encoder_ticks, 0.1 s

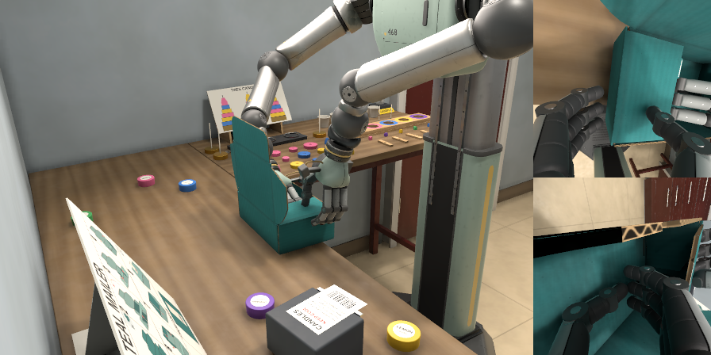R joints 54 30 -88 80 -32 10 40, 520 37 19, 5 76 -65, 2 65 76, 0, tips 0 -2 141, 23 11 145, 0 14 146, -23 12 146. L joints 86 41 -114 111 -47 -17 -114, 500 122 87, 21 -25 -95, 3 -97 26, 54, tips 0 40 145, 23 -32 147, 0 -32 147, -23 -32 146. Torso joints 833. Base. Camera 1043 947 566, -42 -83 -37, -88 47 -5
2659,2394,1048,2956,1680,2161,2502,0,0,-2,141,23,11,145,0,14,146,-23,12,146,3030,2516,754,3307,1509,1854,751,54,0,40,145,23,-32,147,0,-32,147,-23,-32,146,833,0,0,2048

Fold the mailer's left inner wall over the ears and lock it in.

2642,2390,1049,2927,1699,2198,2484,0,0,-2,140,23,7,144,0,8,144,-23,7,144,3035,2496,741,3299,1501,1849,697,46,0,35,145,23,-30,147,0,-30,147,-23,-30,146,831,0,0,2048
